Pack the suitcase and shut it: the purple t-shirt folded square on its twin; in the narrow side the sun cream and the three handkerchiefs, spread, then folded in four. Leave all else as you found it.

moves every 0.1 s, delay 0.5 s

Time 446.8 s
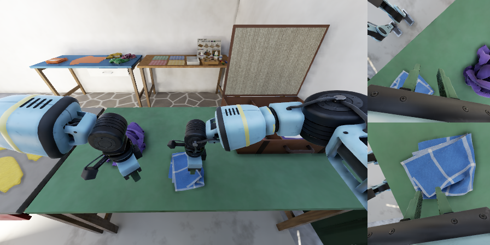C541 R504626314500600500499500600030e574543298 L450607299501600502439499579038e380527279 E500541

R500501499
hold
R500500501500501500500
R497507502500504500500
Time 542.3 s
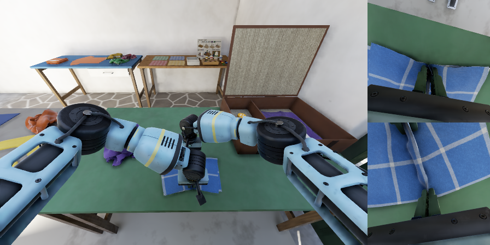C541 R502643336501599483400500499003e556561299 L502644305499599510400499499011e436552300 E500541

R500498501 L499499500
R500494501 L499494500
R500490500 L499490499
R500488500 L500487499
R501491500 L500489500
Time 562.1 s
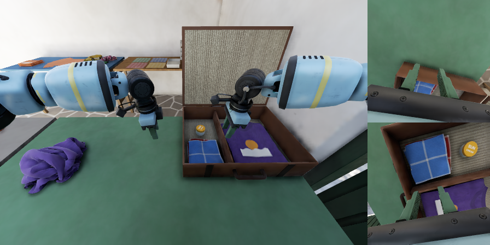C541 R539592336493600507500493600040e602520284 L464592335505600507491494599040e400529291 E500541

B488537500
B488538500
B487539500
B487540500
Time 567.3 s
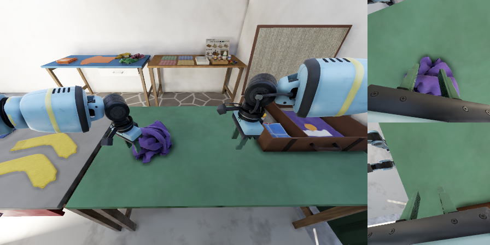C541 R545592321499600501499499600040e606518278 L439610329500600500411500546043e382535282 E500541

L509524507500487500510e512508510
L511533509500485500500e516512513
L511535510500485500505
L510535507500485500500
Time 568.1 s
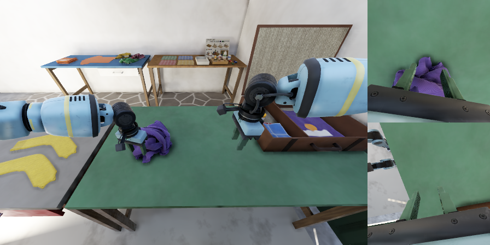C541 R545592321500600500499500600040e606518278 L441621332500600500403500524058e386539285 E500541

L500520500
L501515500501500500500
L500512499
R500500500 L500506501
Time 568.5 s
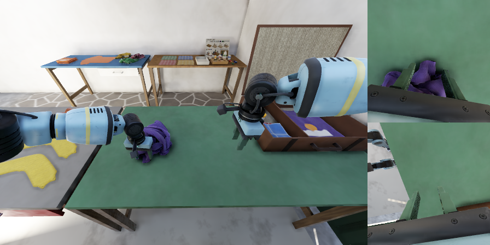C541 R545592321500600500499500600040e606518278 L444635334500600499400500508058e391547289 E500541

L500502500
hold
hold
L500501500500500500490
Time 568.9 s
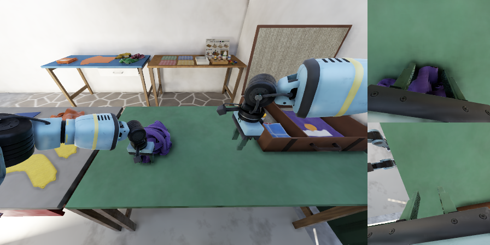C541 R545592321500600500499500600040e606518278 L444643334500600500400500508058e394552290 E500541

hold
hold
hold
L500501500499500499491
hold
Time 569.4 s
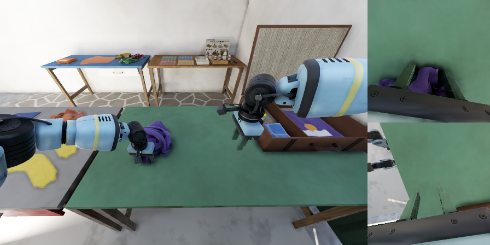C541 R545592321500600500499500600040e606518278 L444644334500600500400500507058e394552290 E500541

L501501500500501499497
hold
hold
L501501500500500500490
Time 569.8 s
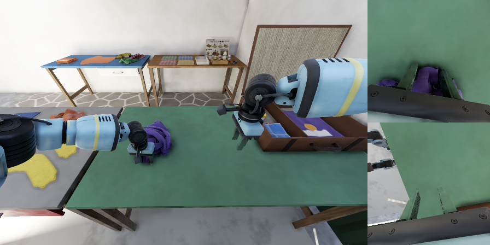C541 R545592321500600500499500600040e606518278 L444644334499600500400499507048e394552290 E500541

L501501500500500500490
L501501499500500499490
L501501499500500499490
L501501499499500500490
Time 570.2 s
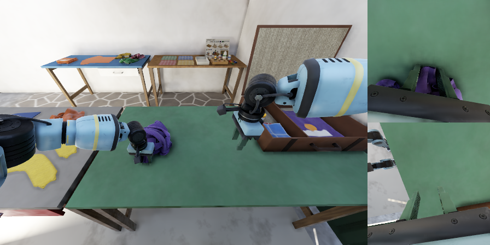C541 R545592321500600500499500600040e606518278 L444644335500600500400500508037e394552290 E500541

hold
hold
hold
L501501500500500499491
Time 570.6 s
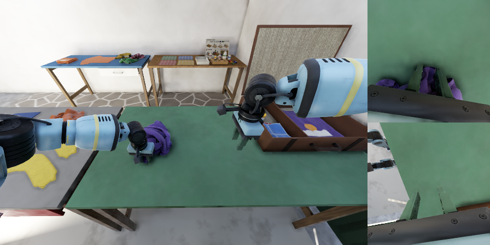C541 R545592321500600500499500600040e606518278 L444644335500600500400500508028e394552290 E500541

hold
hold
hold
L502501499500500500495
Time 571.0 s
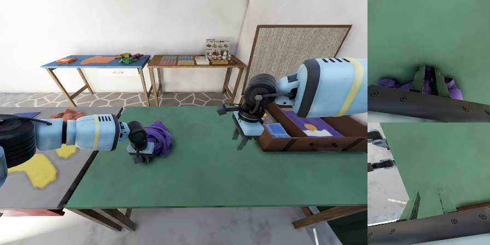C541 R545592321500600500499500600040e606518278 L444644334499600500400499507018e394552290 E500541

hold
L501501499
hold
hold
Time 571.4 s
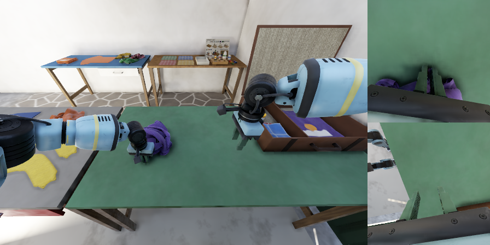C541 R545592321500600500499500600040e606518278 L444644335500600500400500507008e394552290 E500541

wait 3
L501493500500503500500
L501485501501505500500
L501476502501505500500
L502472501501505500500
L502471501502506500500e496482498
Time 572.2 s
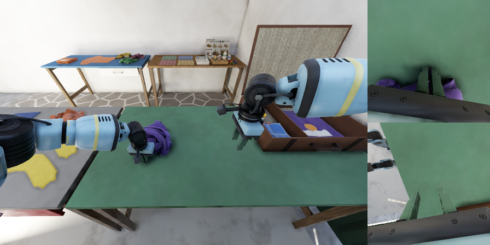C541 R545592321500600500499500600040e606518278 L444644335500600500400500507005e394552290 E500541

L502471501502507500500e496481498
L502471501501511500500
L502472500501515501500
L503470501501518501500
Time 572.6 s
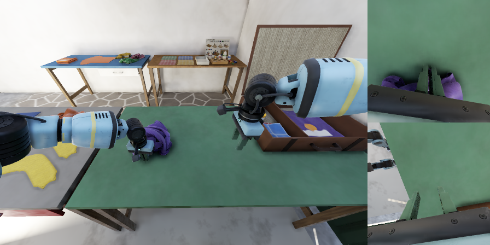C541 R545592321500600500499500600040e606518278 L444638335500600501401500513005e392549290 E500541

L503471501501519501500
L504471500501519501500
L504471500501518501500e501484498
L503471500501518501500
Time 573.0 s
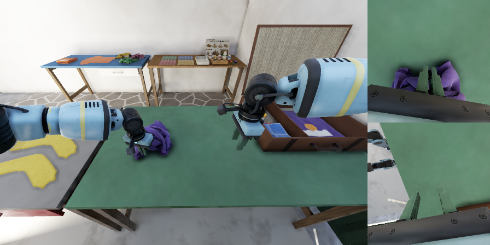C541 R545592321500600500499500600040e606518278 L445627335500600504402499522005e390542288 E500541

L504470500501518501500
L504472500501518502500
L504472501501518502500
L505473501501518501500
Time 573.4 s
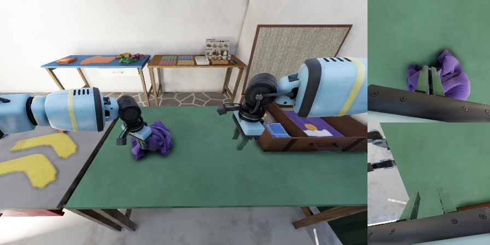C541 R545592321500600500499500600040e606518278 L447613335500600505412497547005e389536287 E500541

L504474500501518501500e501487497
L504475500502518502500e502486497
L505475500504518503500e503488498
L505474500505518504500e504487498
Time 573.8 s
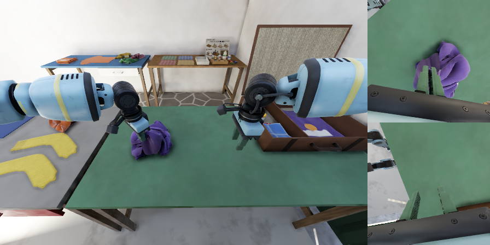C541 R545592321500600500499500600040e606518278 L449599335500600507431494572005e389530286 E500541

L505474500505518504500e502486497
L506474501505518504500
L506475500504517504500
L506474500504517504500
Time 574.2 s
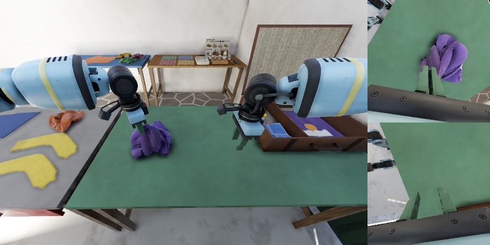C541 R545592321500600500499500600040e606518278 L450588335499600509453491588005e390525285 E500541

L506475500505518504500
L506477500505518504500
L505479501504517503500
L505482501504517503500e500490495
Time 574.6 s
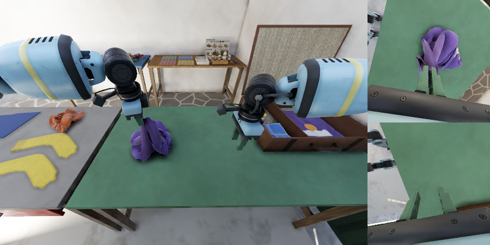C541 R545592321500600500499500600040e606518278 L452578335497599516475484596005e391519284 E500541

L504484500505518504500e500492496
L503487500505518504500e497496496
L502491500504516503500
L501495500503510502500
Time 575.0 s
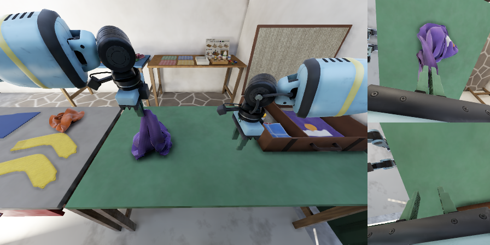C541 R545592321500600500499500600040e606518278 L455565335496597525506475597005e392515282 E500541

L501497500
L501500500500501500500
hold
hold
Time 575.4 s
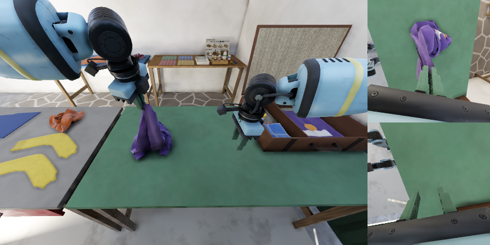C541 R545592321500600500499500600040e606518278 L457559335498595531530471591005e392512281 E500541

L501495500504506504500
L503490501508511508500
L504486502509513509500
L505484502509514509500
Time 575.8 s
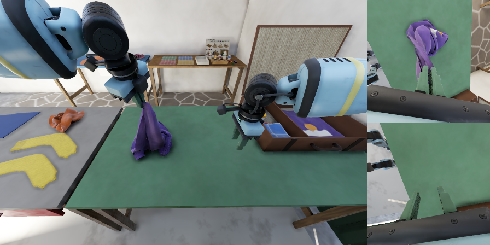C541 R545592321500600500499500600040e606518278 L458557335500594534542469586005e391512280 E500541

L506480503509514510500
L506477503509514510500e506486495
L507475503509514509500e505486494
L507473504510514509500e505487494
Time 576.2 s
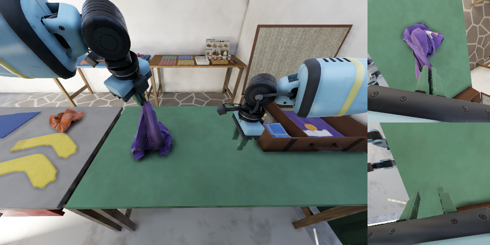C541 R545592321500600500499500600040e606518278 L458554336497591541553467578005e392510280 E500541

L508472504510513509500
L508470504509513509500
L508469504509514509500
L508469504510514509500
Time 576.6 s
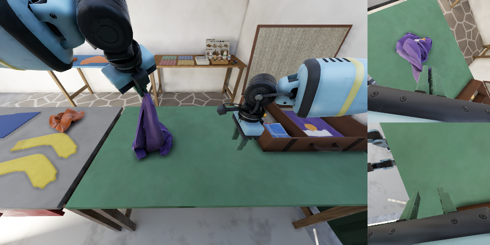C541 R545592321500600500499500600040e606518278 L461545337494584554572467560005e394506278 E500541

L508469505510514509500
L508469505510513509500e503489492
L508466505511509508500e505490494
L509463505513505506500e508496501
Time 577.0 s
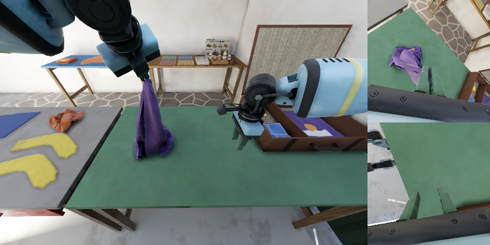C541 R545592321500600500499500600040e606518278 L464533339495575566587471540005e396501276 E500541

L510460506514503505500e510496503
L510458508515503505500e511498505
L510457507515503505500e511496502
L510460507515503505500e511494499
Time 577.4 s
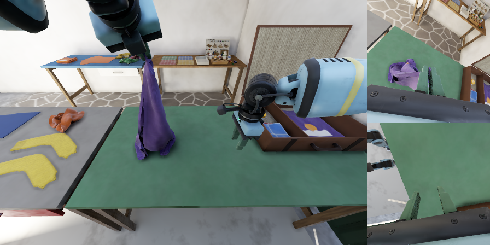C541 R545592321500600500499500600040e606518278 L468519341499563577596480518005e397496273 E500541

L508465505515503505500e507497500
L506473503514503504500e504502504
L503486502508501502500e501503504
L501496501503500501500
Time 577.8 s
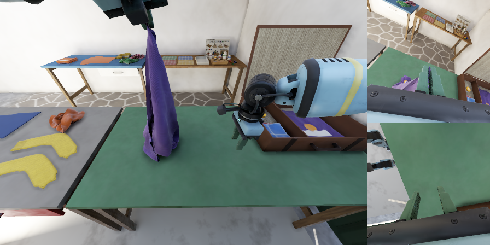C541 R545592321500600500499500600040e606518278 L472501344498546589598485509005e401495274 E500541

hold
hold
E500499
E500486
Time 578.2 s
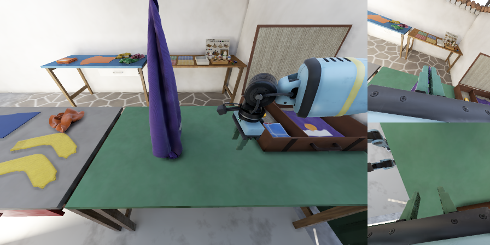C541 R545592321500600500499500600040e606518278 L475487345499527596600491503005e404494274 E500541

E500465
E500449
L500499500 E500451
hold
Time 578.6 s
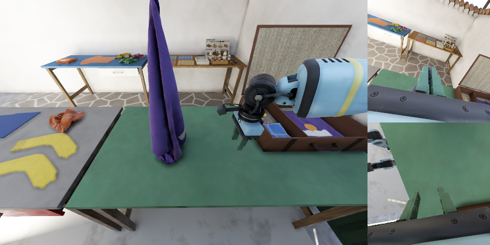C541 R545592321500600500499500600040e606518278 L475487346499526597600492504005e404494275 E500541

hold
L500500500
hold
hold
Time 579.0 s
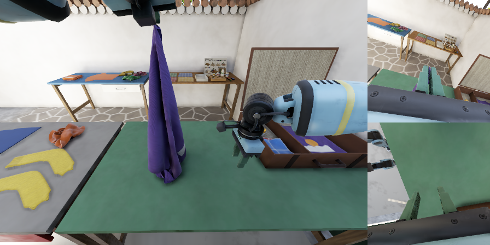C533 R545596320500600500499500600040e606521277 L475491344499526597600492504005e404498274 E500533

hold
hold
hold
hold
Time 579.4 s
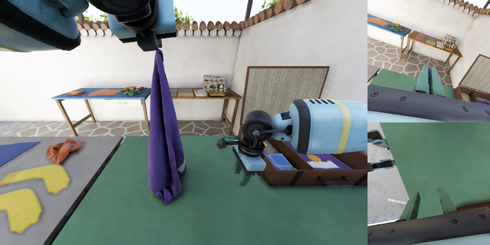C529 R545598319500600500499500600040e606523276 L475493344499526597600491503005e404500273 E500529

hold
hold
hold
R500496504501500508500
R500493508501500515497
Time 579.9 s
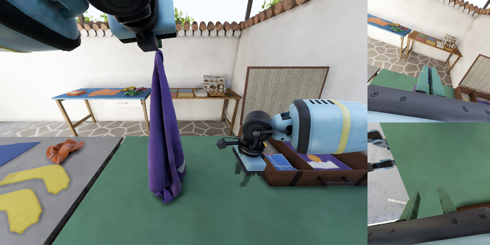C529 R545598319500600500499500600040e606523276 L475493344499526597600491503005e404500274 E500529

R501490511501500517500
R500488513502500517500
R500487515502500518500
R500486516502500518496e513511491
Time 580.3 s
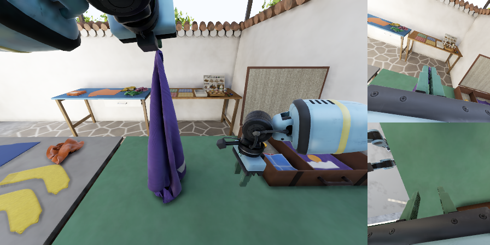C529 R545598319499600500499500600040e606523276 L475493344499526597600491503005e404500274 E500529

R500485516502501517500
R500484516502501517500
R500484515502500517500
R500485515502500517497
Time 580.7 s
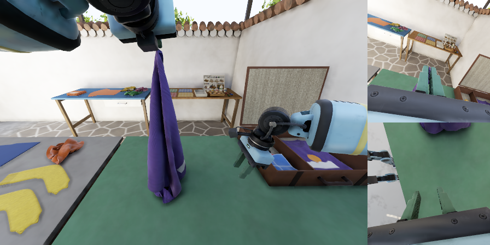C529 R545593324473596502499497600037e614529271 L475493344499526597600492503005e404500273 E500529

R500485514502500517500
R500486512502500518500
R500486510501500517500
R499487509500500516500
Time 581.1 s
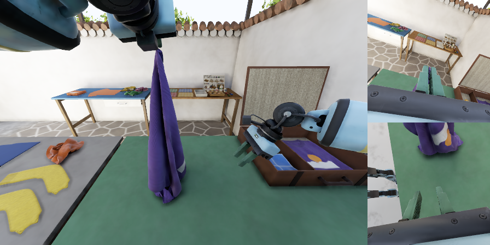C529 R545586331449586505501495600033e620534268 L475493344499526597600491503005e404500273 E500529

R497486509500500516500
R495486509501500516500
R494486508501499516500e498511504
R494487508500499516500e497510504
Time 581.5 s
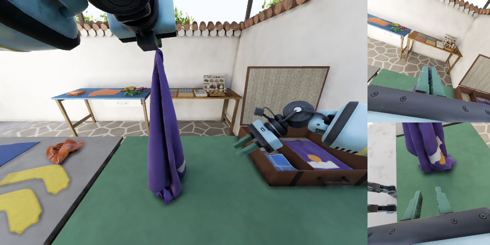C529 R545580337429570507502493600030e622541266 L475493344499526597600491503005e404500273 E500529

R494488507500500516500
R494490506500500516500
R495492504500499516500
R497494503500499515500
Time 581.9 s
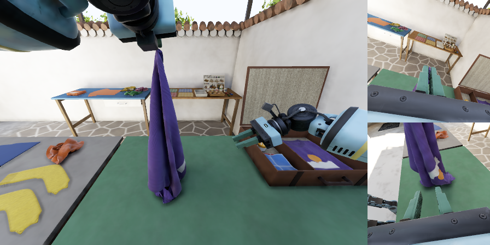C529 R544574341414551507504493600030e623546266 L475493344499526597600491503005e404500273 E500529

R498497501500500510500
hold
R500499500
hold
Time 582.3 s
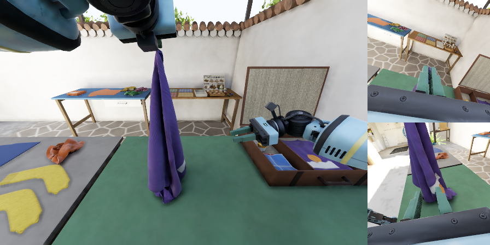C529 R541569344404529506504494600030e622552268 L475493344499526597600492503005e404500274 E500529

hold
R495509494499501496500
R489519486497503491503
R485526481496504489500
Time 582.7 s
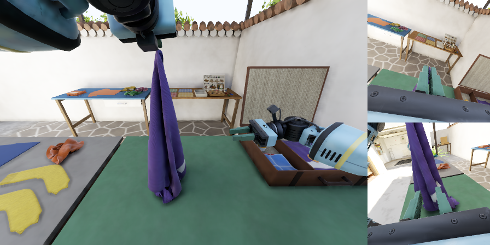C529 R540568344402517506505494600030e621557269 L475493344499526597600492503005e404500273 E500529

R482530479497504489500e508492490
R479535477497504489500
R477536477496504489503
R476536478496504489500
R475535480497504489500
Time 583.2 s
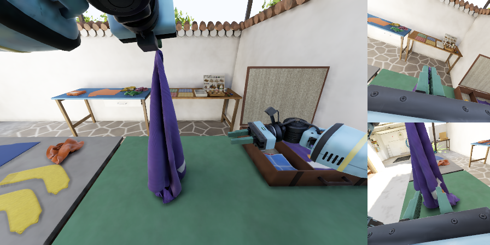C529 R538572342403523507507496600033e623556267 L475493344499526597600491503005e404500273 E500529

R473534481497505489500
R471535482497506490500
R469535484497506491500e474473526
R466535484497505491503
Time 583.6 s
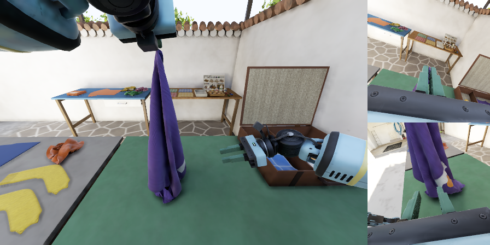C529 R529586332409539512512499599036e625554264 L475493344499526597600491503005e404500274 E500529

R467533485498505491500
R470530487498506491500
R478524491498506491500
R485517495498505492500e449474515
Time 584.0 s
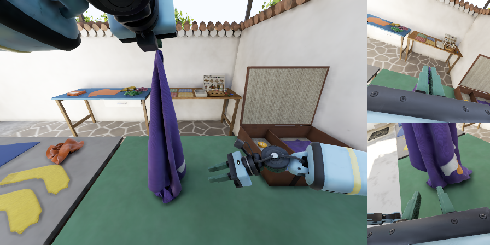C529 R517602324417554516520501598036e621549269 L475493344499526597600492504005e404500274 E500529

R489513495499504494500e466489510
R494507497499502496500e482495505
Re494498501
R500500500500500500500
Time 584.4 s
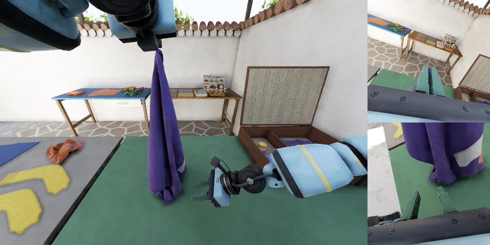C529 R503616317426564520528502596039e598530284 L475493344499526597600492504005e404500273 E500529

hold
R500500500
hold
hold
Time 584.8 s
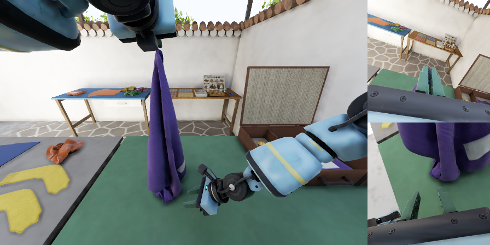C529 R498622315434571523533501594039e581523289 L475493344499526597600491504005e404500273 E500529

hold
Re503504500
Re506506500
Re507508500
Re507508500
hold
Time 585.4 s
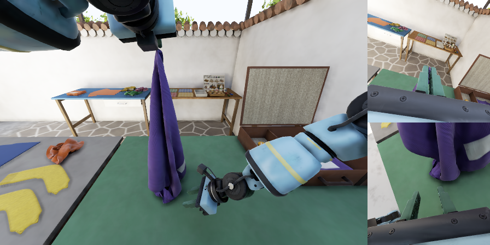C529 R498622315434571523534501594039e582523289 L475493344499526597600491503005e404500273 E500529

Re506508500
hold
Re509507499
hold
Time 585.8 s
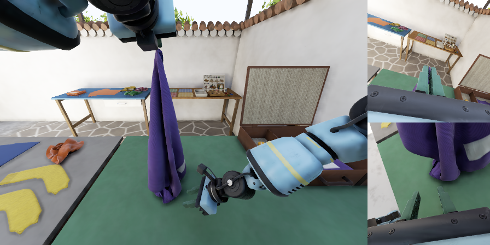C529 R498621315434571523533501594039e584525289 L475493344499526597600491503005e404499273 E500529

Re509508499
hold
Re509509499
Re511509498
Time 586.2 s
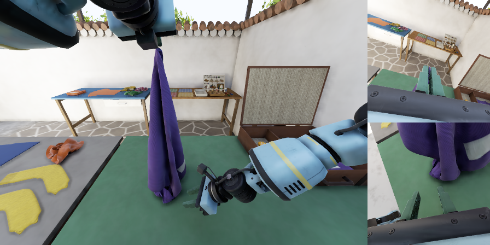C529 R498621315434571523534501594039e586527289 L475492344499526597600491503005e405499273 E500529

Re509512499
R497500498500503499500 L501500503
R492502493498509498500e504519502 L503503508
R486500491497513498500 L505501512
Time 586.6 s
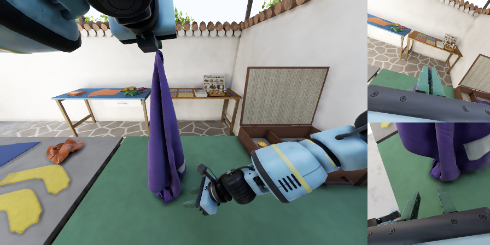C529 R498622315434571523534501594039e589531289 L475493344499526597600492503005e404500274 E500529

R483503489496514498500 L507504516
R480504489497513498500 L508506519
R478503490497513498500 L508505520
R479503491497514499500 L508506520
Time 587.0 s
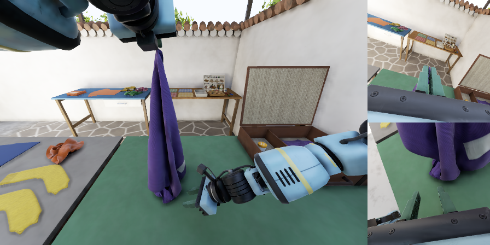C529 R497622314435572524535501594039e593535288 L475493344499526596600491504005e405500274 E500529

R480503493497514499500 L508505519
R481504496498514498500 L508505518
R481505500500514498500 L507505517
R481505502502515499500 L506506518
